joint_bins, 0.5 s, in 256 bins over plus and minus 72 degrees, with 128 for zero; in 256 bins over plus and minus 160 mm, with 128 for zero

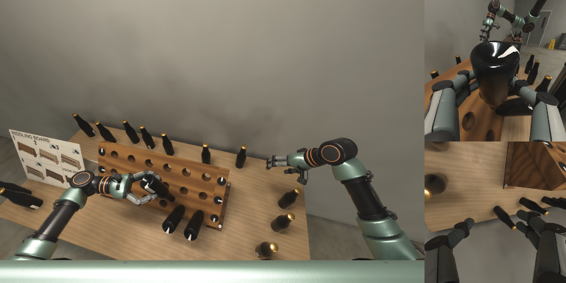R joints -2 37 119 55 -89 -59, 448 -270 282, 26 35 -90, 12 91 39, 73, tips 0 -46 145, 12 45 146, -12 45 147. L joints -12 39 95 119 -85 -8, 359 210 295, 1 -98 -17, -100 -1 -1, 46, tips 0 31 145, 12 -32 147, -12 -33 147. Torso joints 867. Base. Head 0 52. Camera 128 0 862, 62 0 -78, 0 -100 0

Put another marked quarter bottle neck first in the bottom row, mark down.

126 128 123 109 108 179 149 128 128 128 128 128 128 128 128 128 106 142 132 120 135 52 64 128 128 128 128 128 128 128 128 128 128 128 128 128 128 128
